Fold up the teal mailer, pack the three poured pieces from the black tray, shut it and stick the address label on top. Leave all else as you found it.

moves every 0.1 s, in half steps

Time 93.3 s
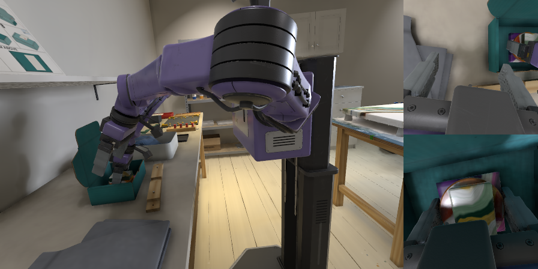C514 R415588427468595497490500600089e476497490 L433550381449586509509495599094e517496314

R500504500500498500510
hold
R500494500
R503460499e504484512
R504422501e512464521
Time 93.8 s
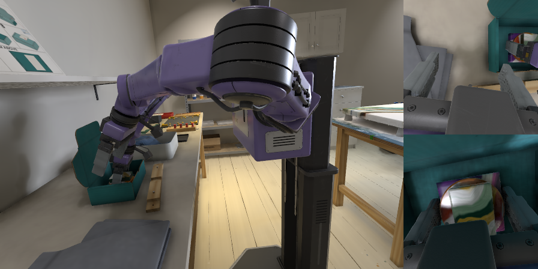C514 R415587427468595497489500599094e476497490 L433550381449586509509495599094e517496314

R506386506499496502500e520448536
R506372515497490503500 L499498502500502500500
R507376530496478507500 L488490504499510502500
R505388542494468513500 L472482508499520504500
R502404551492460516500e532470607 L458474511498530506500
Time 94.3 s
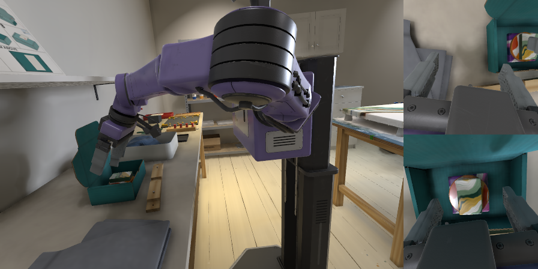C514 R416563431465593491479501598094e481485501 L431549382449585511514495599094e516496314

R494416555492456516500 L449468515500536506500
R477428556491454516500 L444466515500540506500
R457436553491454516500 L440464516499542508500
R441446550491456516500 L437466524499542508500
R429452548491456516500 L433470537499540508500
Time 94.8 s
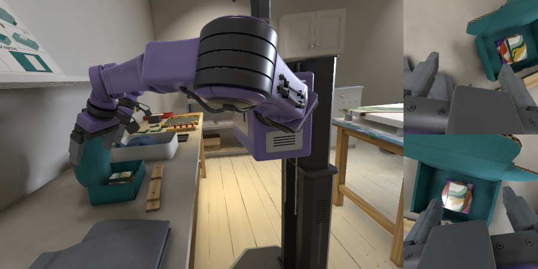C514 R411547442460587473449503586094e485487522 L420542385450583525541497591094e511497317

R430460546492460516500 L431482557500530506500e439504549
R438466541493466515500 L431496576499518504500e430500565
R459478529496478511500 L438504585499508502500e432500570
R479488514498488506500 L448508580
L468506553
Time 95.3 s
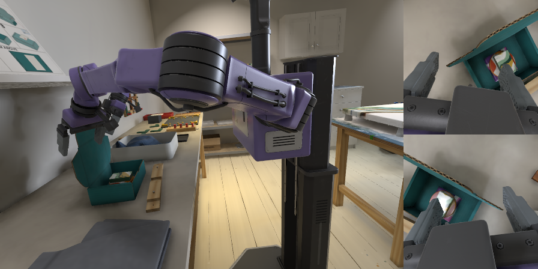C514 R399541449460582460431501572094e484494527 L406540399453582531554499584094e498497330

L485504527
hold
hold
hold
hold
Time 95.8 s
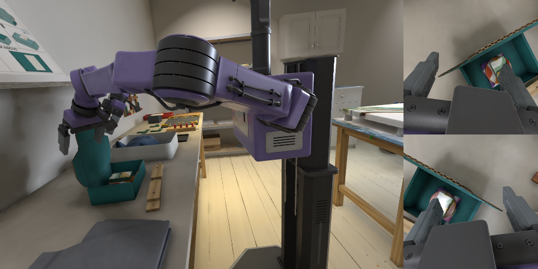C514 R399541449460582460431501572094e484495527 L404541403452582531553499585094e496497333

R490518491 L487518506
R479536480499500497500 L477536513501500498500
R473550474499502497500 L469550517501498498500
R471548478501506498500e477522469 L468548515501494498500
R482534492500518500500 L479534506500482500500
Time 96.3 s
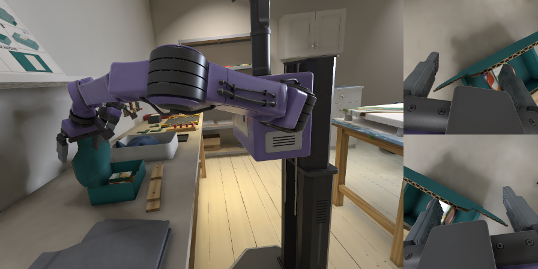C514 R395549445460583461432502573094e481497523 L399548405453583531552498586094e492499337

R494516504502532501490 L495516496500468500490e498484514
R508504513502544501500 L513506487497458501500e506472508
R520502515502548501482 L523502487497452501482e510464508
R524504510502548501500 L523504493498452499500
R522508503502548501483 L521508501498452499483
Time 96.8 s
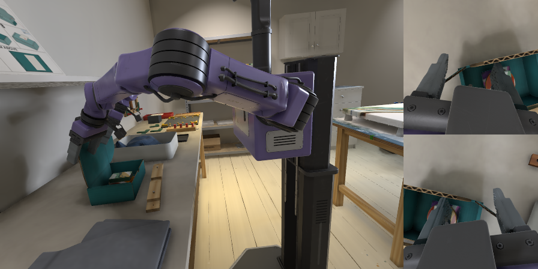C514 R397550448450583476457501590053e482491520 L402550403446583514524499597053e493494339

R518508491503548499500 L515508513498450499500
R514510475503548499492 L510510528498452499492
R511510468500542500500e499470432 L505510535500456500500
R509510465500536500500e497480438 L503510537500464500500
R508508471 L500508532
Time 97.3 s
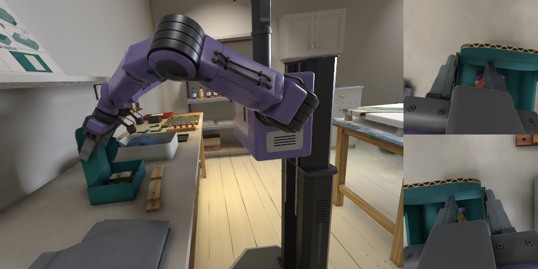C514 R400551445444583494487499599045e484482509 L404551407444582495492501600045e492486350

R508506471498510499504 L503504530503490499504
R508504482 L504504518
R506504502497500497521 L506502500504500499521e502506488
R505504516 L507502485
R500498538498500499522 L508498465503500499522
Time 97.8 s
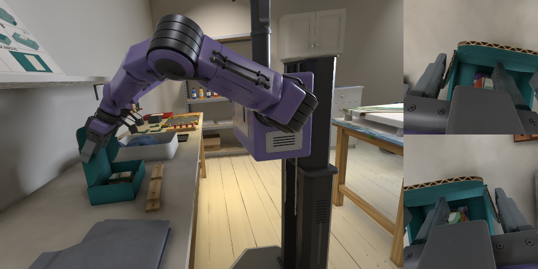C514 R401551445445583495490499599087e484481508 L405551407444583494490501599087e491486352

R511482531 L516482471
R525464521498500499489 L527460488503500499486
R537448521495496496500 L535430507508502496500
R542444531488494492476e532488568 L541406524513502494471e527470483
R534456549481488487500e530512594 L531390540523504487500e519480487
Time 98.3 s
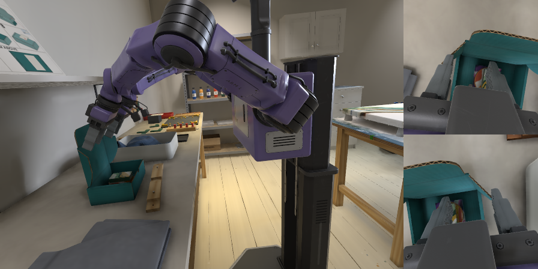C514 R407543451447584490488504599061e489478516 L411539406446584499491495599051e496481347

R524476563474486483478 L516388554533504482470e507492498
R508500566468482481500 L482406555541504478500
R494518561466482480479 L451430551543504478478
R482536549466482480500 L427460543540504480500
R469546536466482480482 L417482534535504482500
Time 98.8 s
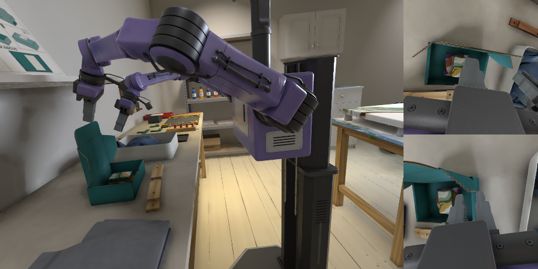C514 R407545463461585466478527594003e492488535 L404523417459588524491470595000e493483350

R455552521468484481500 L438496522525504489500
R448548506472486482500
R446534486482490490500 L489500503
R453516470491494495500
R468504470
